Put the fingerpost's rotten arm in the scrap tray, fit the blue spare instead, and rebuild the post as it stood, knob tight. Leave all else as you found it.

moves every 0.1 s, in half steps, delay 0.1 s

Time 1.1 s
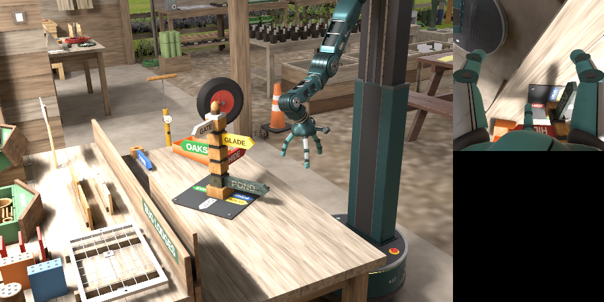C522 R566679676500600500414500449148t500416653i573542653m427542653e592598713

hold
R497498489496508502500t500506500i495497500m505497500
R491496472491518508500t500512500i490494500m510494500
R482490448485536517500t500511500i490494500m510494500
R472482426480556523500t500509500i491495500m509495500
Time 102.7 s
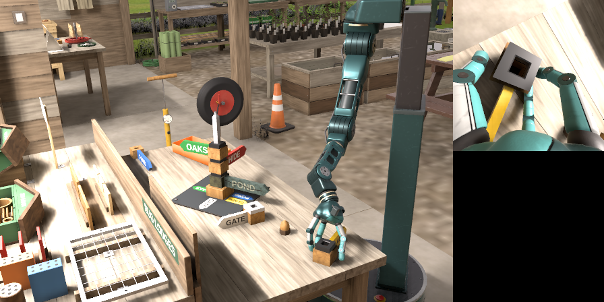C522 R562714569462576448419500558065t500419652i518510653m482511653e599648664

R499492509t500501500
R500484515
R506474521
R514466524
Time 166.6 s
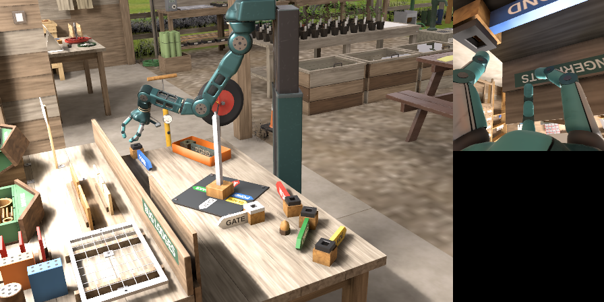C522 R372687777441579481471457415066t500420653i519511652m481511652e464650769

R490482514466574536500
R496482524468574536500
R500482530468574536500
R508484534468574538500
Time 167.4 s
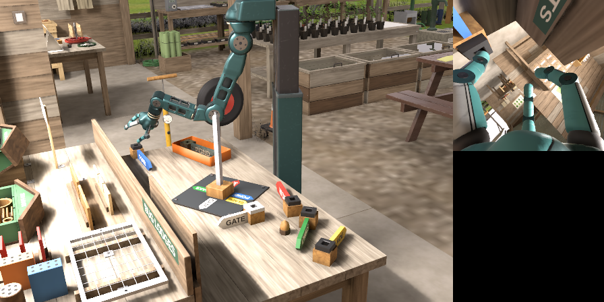C522 R373679791416538539459409501066t500420653i519511652m481511652e478658767

R536498534462570540500
R540504530460570540500
R542510524458568540500
R540514516458566542500
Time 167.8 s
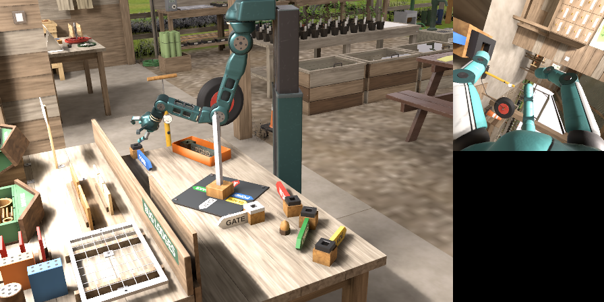C522 R381678798432532566492407537066t500420653i519511652m481511652e483660766

R538520510456564544500
R534524502454562544500
R526530494452558546500
R516534486448554547500
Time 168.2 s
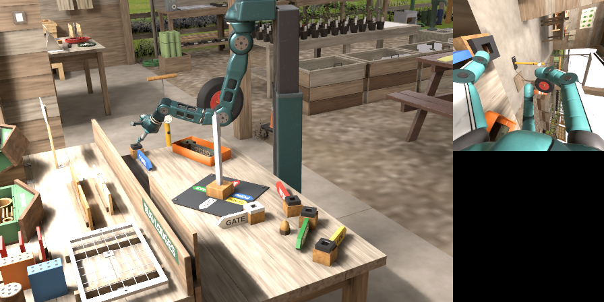C522 R390683800460542582549434558066t500420653i519511652m481511652e486661765

R504538480445552549500
R488546474445544549500
R478550472448536547500
R478546484462524534500
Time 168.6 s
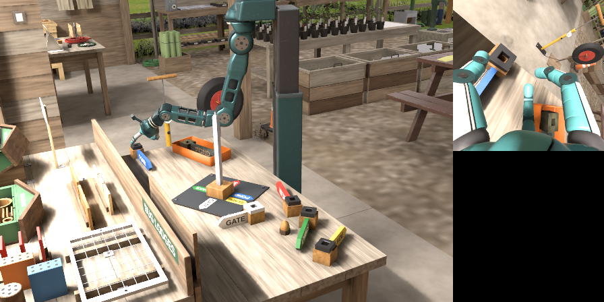C522 R391692796470559575582476552066t500420653i519511652m481511652e488661765

R482538496480512518500
R490522500492504508500
hold
hold
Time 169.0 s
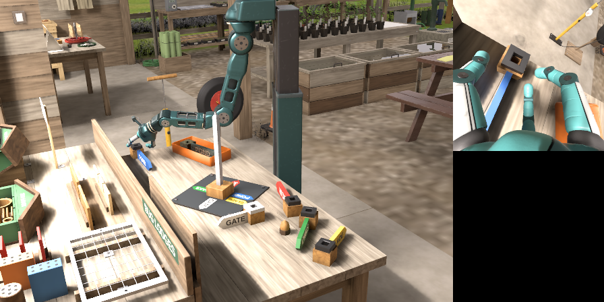C522 R387700794467567567590500544066t500420653i519511652m481511652e487661765

hold
hold
R496516506
R492532512
R490540516
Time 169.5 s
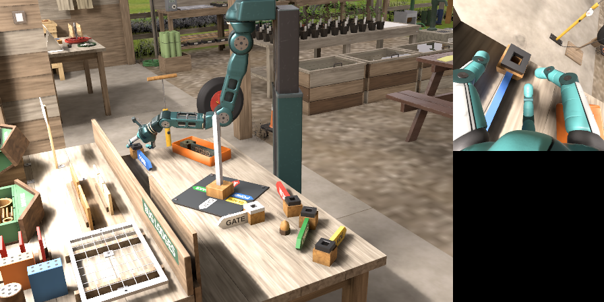C522 R386702795467567567590500544066t500420653i519511652m481511652e487661765

R490542516
R490540516500498500500
R490534516
R488528514
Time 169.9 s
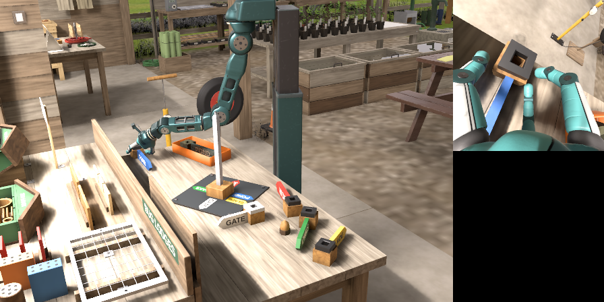C522 R384710798467567567590500544066t500420653i519511652m481511652e484660766

R488520508
R492510504
Rm500500501
hold
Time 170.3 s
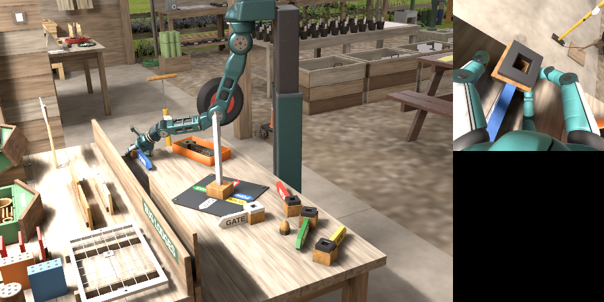C522 R382714800467567567589500545065t500420653i519511652m482510652e481659767

Rm498501502
Rt500511500i493496500m499501501
R500502500t500529503m499500500
Rt500534503m508495499
Rt500532499i492496499m510494499
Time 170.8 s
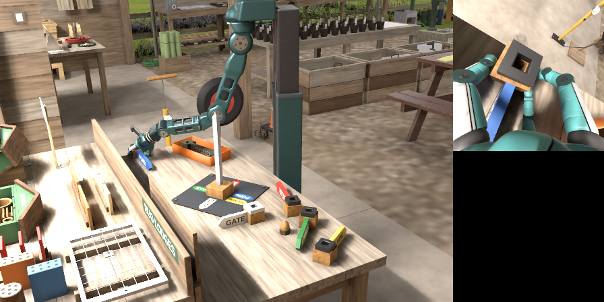C522 R382714800467567567589500545054t500432654i515509653m482510653e481659767

Rt500534496i489494498
Rt500534496i488493497
Rt500534495i485491493
Ri483490491
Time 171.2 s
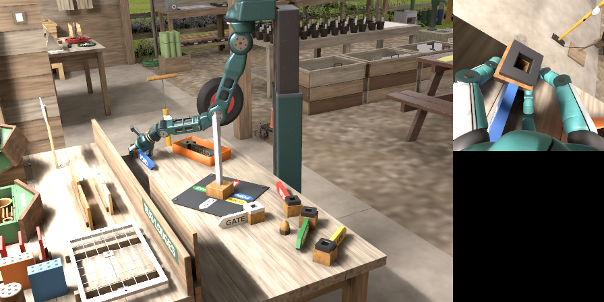C522 R382714800467567567589500545048t500441655i516509656m483510655e481659767

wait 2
R500484500
R500462494500496500500
R500434472500488500500
R505416448500482500500
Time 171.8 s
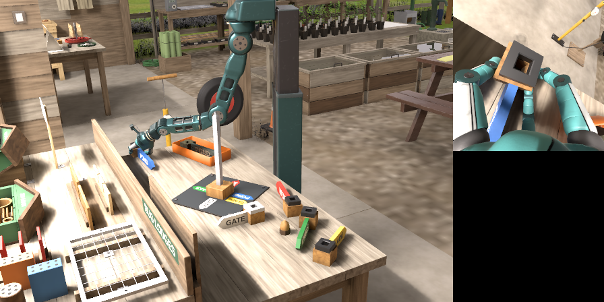C522 R382711799466567566589500546048t500441655i515509655m483510656e482659767

R507406432500478502500
R507406426500474500500
R507410428500476500500
R505420436500480500500
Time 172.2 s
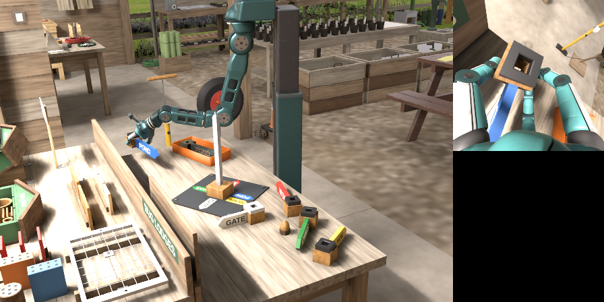C522 R383692786456567560580500560048t500441655i515509655m483510656e488661765

R504438454498486500500
R502456470498490500500
R502478484
hold
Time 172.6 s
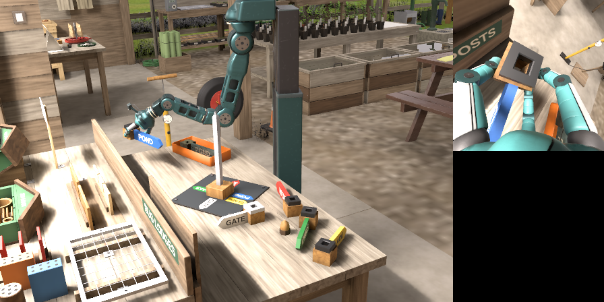C522 R384679775449567554573500568048t500441655i515509655m483510656e488661763

hold
hold
B499500498
B496500491
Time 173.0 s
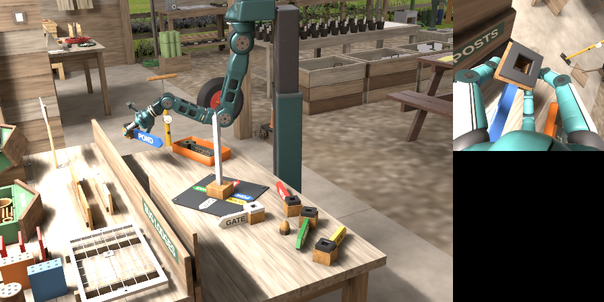C522 R384677774448567554572500569048t500441655i515509655m483510656e488661763

R500498500 B491500480
R502498502 B486500468
B482501458
B478501449
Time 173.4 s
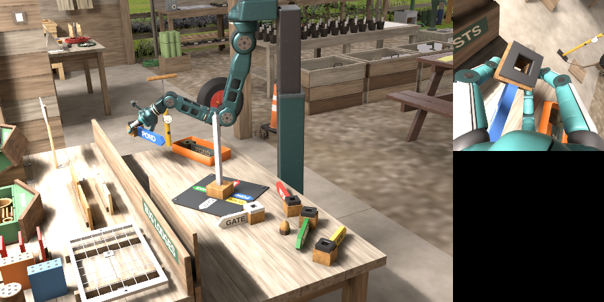C522 R389677784453567557577500564048t500441655i515509655m483510656e491661765

R502498502 B474501443
B471502436
B469502429
B467502426
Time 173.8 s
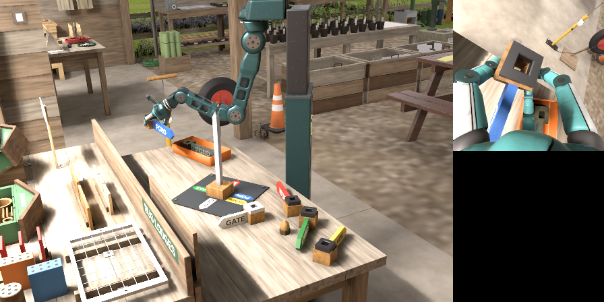C522 R406677810464567565587500549048t500441655i515509655m483510656e503661771

R502498499 B466502424
B465503421
R500498500 B465503420
B465503423
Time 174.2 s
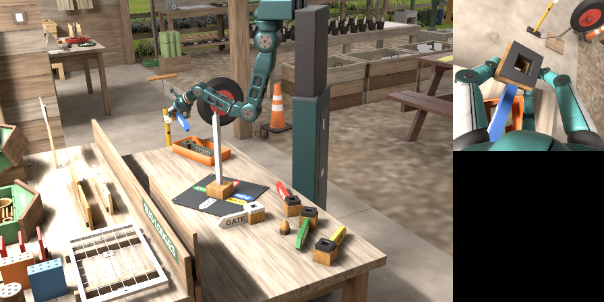C522 R431677833478567571595500530048t500441655i515509655m483510656e519661776

B467503427
B469502431
B471502438
B474502443
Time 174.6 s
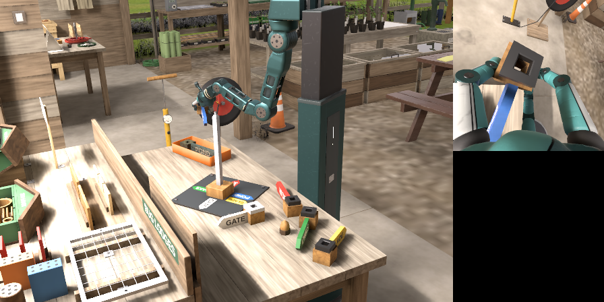C522 R467677854496567574600500505048t500441655i515509655m483510656e537661777

R499498499 B478502450
B482501460
R497500497 B486501470
B491501479
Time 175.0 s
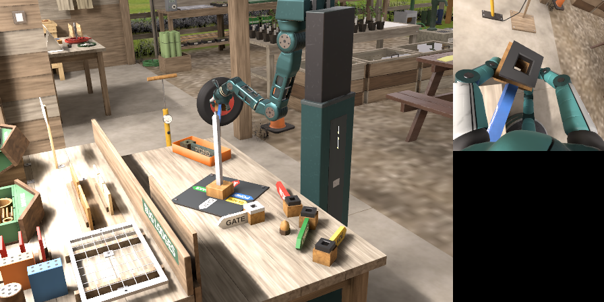C522 R490677861507567574600500491048t500441655i515509655m483510656e548661775

B495501489
R497500500 B496501500
B489501510
B477500523
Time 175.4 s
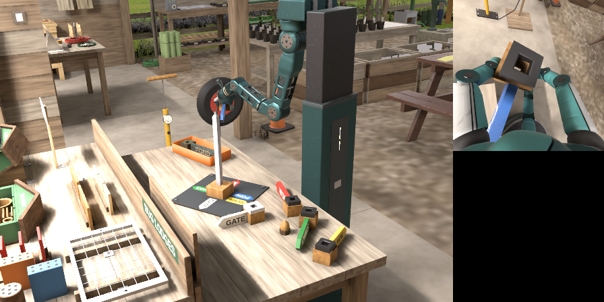C522 R494677861509567574599500488048t500441655i515509655m483510656e551661774

R502494494 B465499537
R504492490 B455499548
B447498554
B441497562
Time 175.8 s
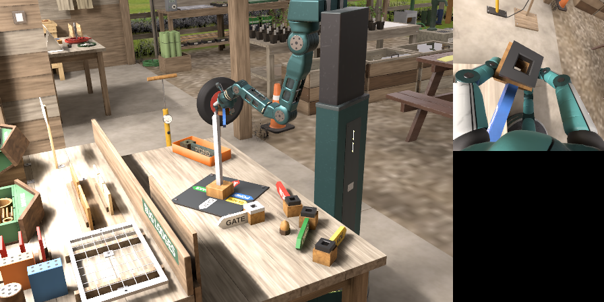C522 R493677840501567574600500498048t500441655i515509655m483510656e558661761

R500498500 B437496566
B434496567
B435495566
B438495564
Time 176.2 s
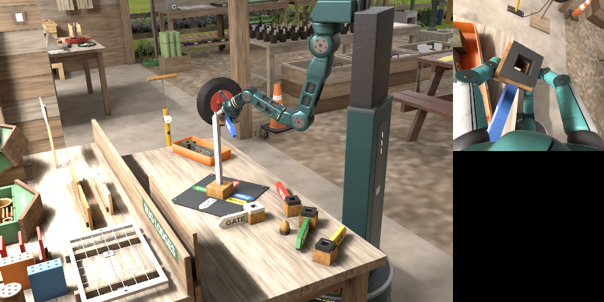C522 R495677807489567574599500515048t500441655i515509655m483510656e574661738

B443496557
B450497547
B458497540
R499502503 B468498531
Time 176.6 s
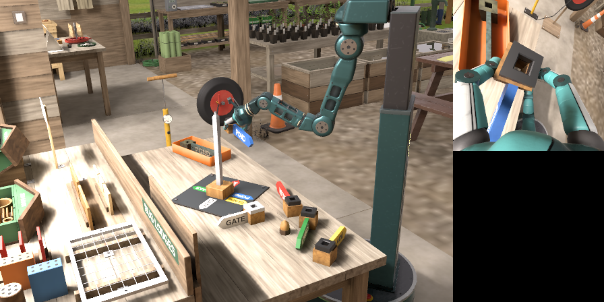C522 R504677769475567570594500534048t500441655i515509655m483510656e593661719

B479498518
R498502505
hold
hold
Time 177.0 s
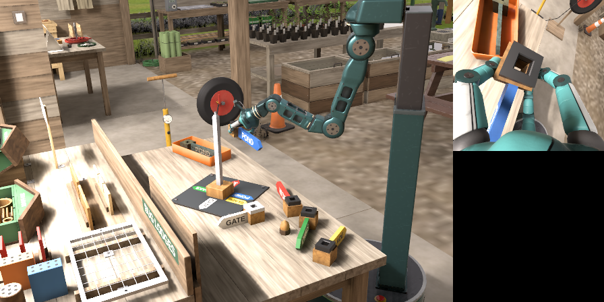C522 R509677760471566569592500538048t500441655i515509655m483510656e601661712

R498500501
hold
hold
hold
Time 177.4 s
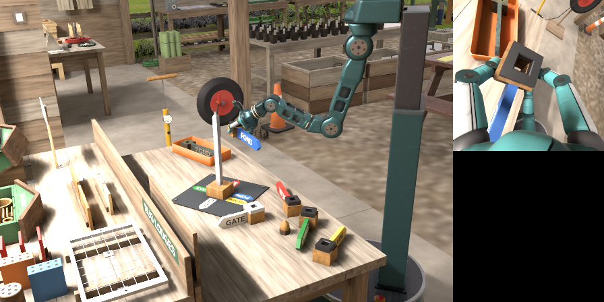C522 R508677761472567569593500538048t500441655i515509655m483510656e601661713

hold
R496486491 B500500500
R496468478
R492448462
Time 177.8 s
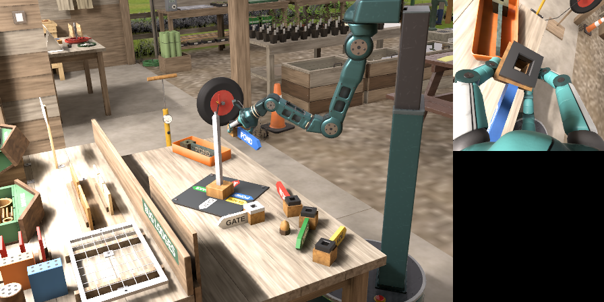C522 R508675760472567569592500538048t500441655i515509655m483510656e601661713

R488436447500498500500
R483426432499496498500
R479418422497494499500
R479414416497490499500
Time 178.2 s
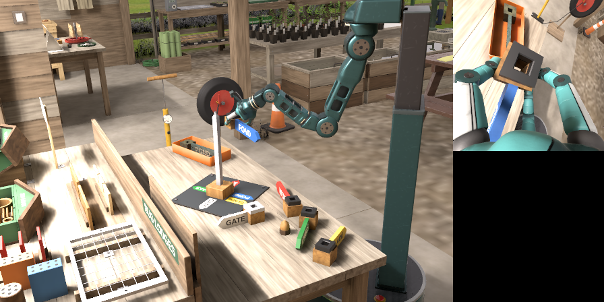C522 R505661747470567568592500540048t500441655i515509655m483510656e594659710

R478416414500488500500
R477418412500486500500
R477420412499484498500
R475422413497482499500
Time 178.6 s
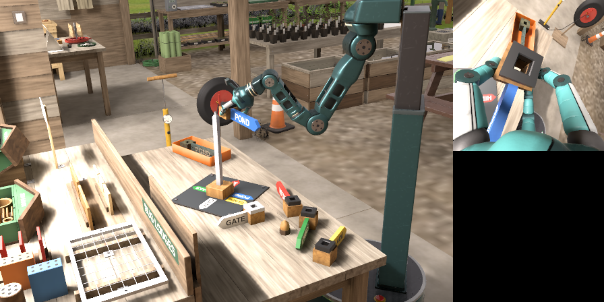C522 R500643728464567565587499549048t500441655i515509655m483510656e582654704

R475424411498480501500
R476428409500476500500
R475432407500474500500
R475440411497472499500
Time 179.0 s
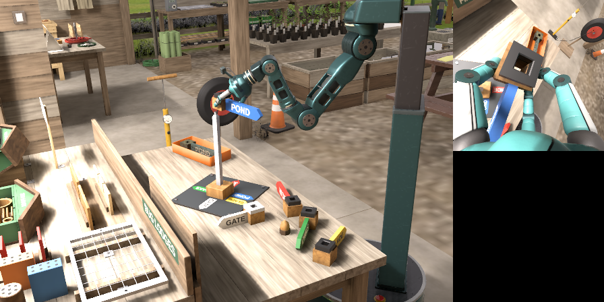C522 R494627708454567558578499563048t500441655i515509655m483510656e570645695

R476452419497472499500
R477468429500472500500
R482484441500474500500
R489504459497482499500
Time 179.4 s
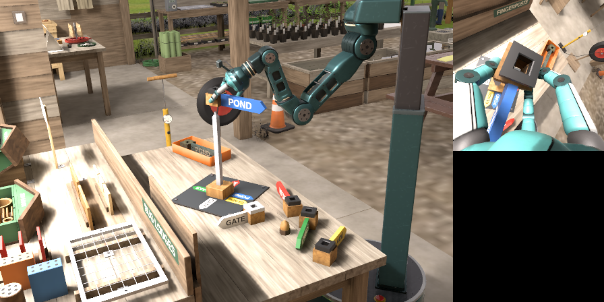C522 R489618691443567547563498577048t500441655i515509655m483510656e563637688

R493518477497488499500
R496516491
hold
hold
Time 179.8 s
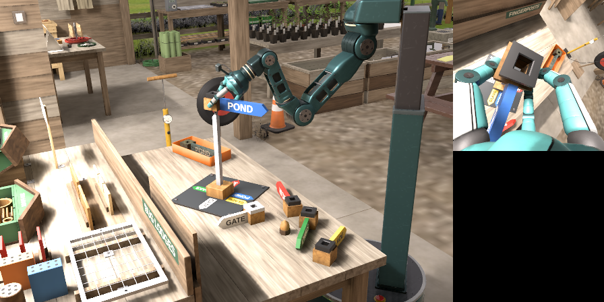C522 R487621686441568543557499582048t500441655i515509655m483510656e564637687

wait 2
R502510499499502498500
R502522499499502496500
R502528499
R500528500499500498500
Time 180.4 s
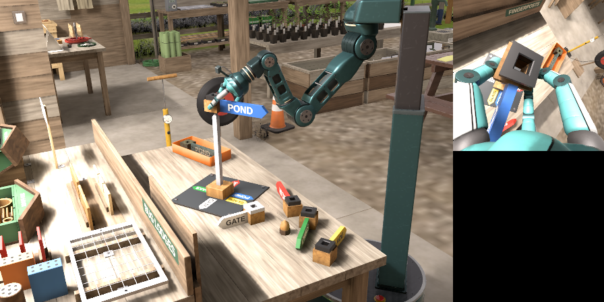C522 R487623686442569543558498581048t500441655i515509655m483510656e565638687

R500530500
R502532499
R503534501
R500544500
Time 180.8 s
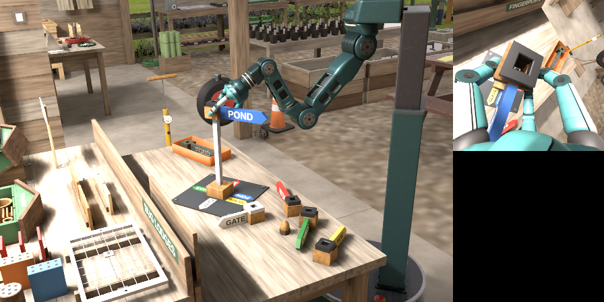C522 R487629686442569543558498581048t500441655i515509655m483510656e568642688

R498558501
R500572500
R500584500
R500590500
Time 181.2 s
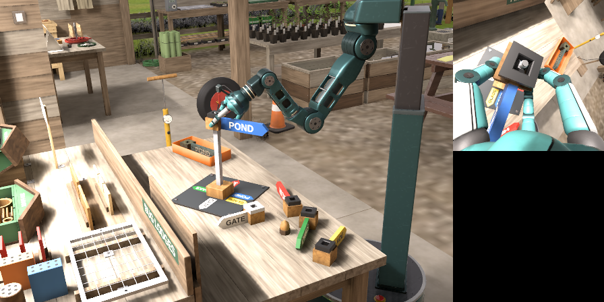C522 R487642686442570543558498581048t500441655i515509655m483510656e575648691

R500590500
R501588502
R501590502
R500590500
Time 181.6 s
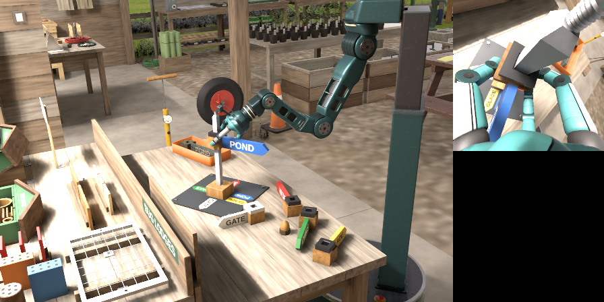C522 R487662686442570543558498581048t500441655i515509655m483510656e585654694

R500590500
R500590500
R500590500
R500586500
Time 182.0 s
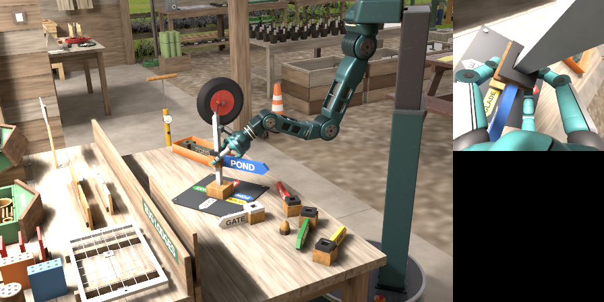C522 R487682686443570543558498581048t500441655i515509655m483510656e591657696

R501572502
R501558502
R500538500
R500524500
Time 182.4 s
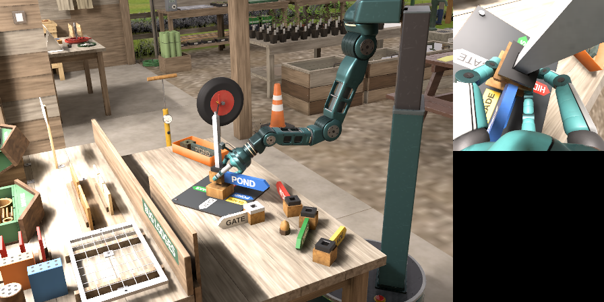C522 R487698686442569543558498581048t500441655i515509655m483510656e593658697

R500510500
R500502500
hold
hold
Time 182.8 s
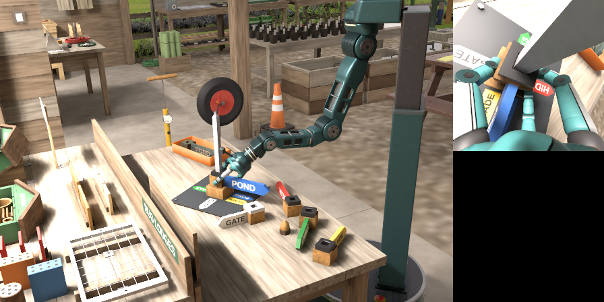C522 R487701686442569543558498581048t500441655i515509655m483510656e593658697

Rt500487499i503502500m492505499
Rt500477495i505503500
Rt500471492i506503500m492505498
Rt500480495i505503501m492505498
Rt500494500i501500500m495503497
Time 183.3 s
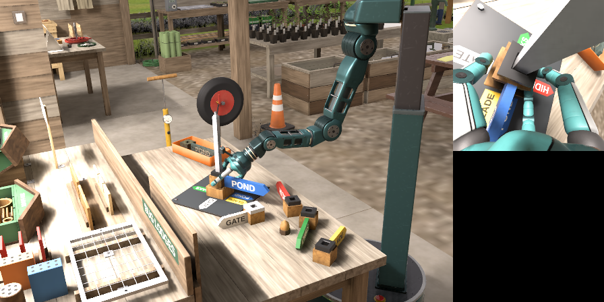C522 R487701686442570543558498581068t500421651i519511655m478513654e593658697

Ri498499500m500500497
Rt500499501i496498500m505497499
Rt500498500m508495501
Rt500500501i498499499m506496502
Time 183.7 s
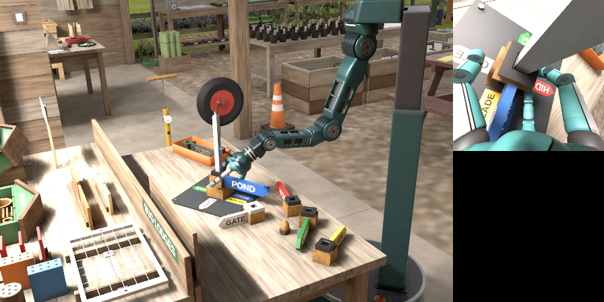C522 R487701686442570543558498581073t500414650i519511655m477513650e593658697

Rt500502501m502499502
Ri499499498
hold
hold
R508492499m499500500
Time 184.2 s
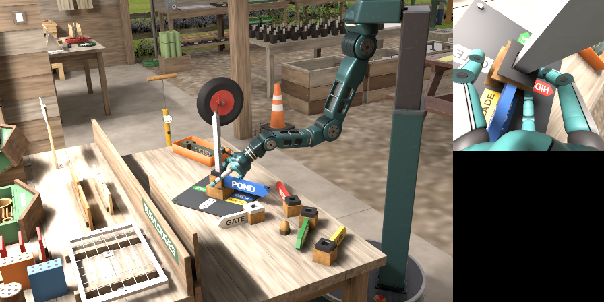C522 R487701686442570543558498581068t500414651i517510654m482511653e593658697

R518484495i500500501
R525474488t500501501
R528468485502500499500t500503501i501501500
R530464482509494501500t500505501i501501499
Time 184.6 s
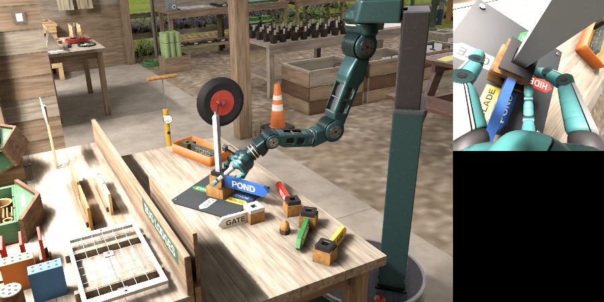C522 R491698685442570542558498582069t500414651i517510655m481511653e596659697

R532466482519484504500i501501498
R529468487538468509500t500503501
R523468493554452514500t500502500
R516468492562446517500t500501500
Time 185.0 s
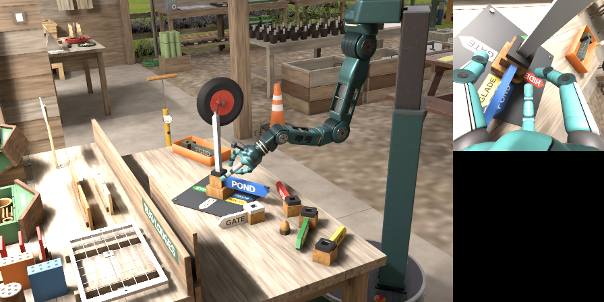C522 R497690681434561545547487587066t500419652i518510653m481511653e603661698

R511466485564444521500
R510464477564444521500
R511464468564444521500
R517464459564444523500
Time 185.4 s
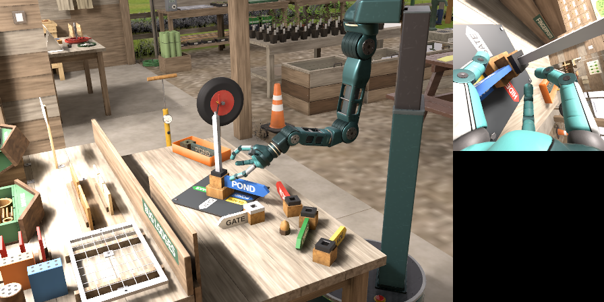C522 R500682678411530534515449585065t500420653i518511653m481511653e612663702

R520466452563444525500
R525468448564444527500
R530472444564444527500
R535476440562442528500
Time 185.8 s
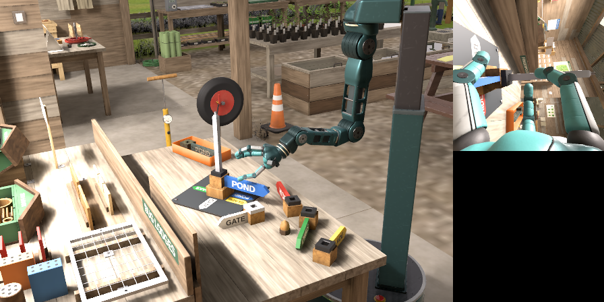C522 R504674667400504501497416554065t500420653i518511653m481511653e619664705

R540482438560442529500
R547488439560444529500
R555494441561444530500
R558502444561442530500
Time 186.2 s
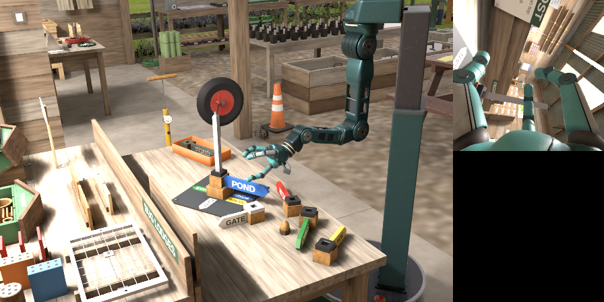C522 R511670654407493463501401516065t500420653i518511653m481511653e624664708

R562508449560442533500
R564514454558442534500
R567520462558442534500
R566524471558442534500
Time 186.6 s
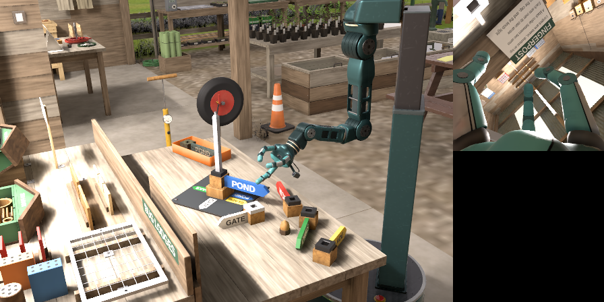C522 R527671640437501422531409473065t500420653i518511653m481511653e627664709

R565528480558442534500
R562532489556442534500
R561536498554440535500
R555536509554440535500
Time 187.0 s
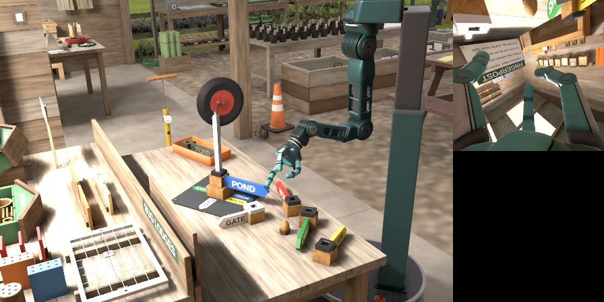C522 R540677635467523409562432460065t500420653i518511653m481511653e628664710

R548536518555440537500
R540536526555440537500
R531536531552440536500
R522536536551440534500
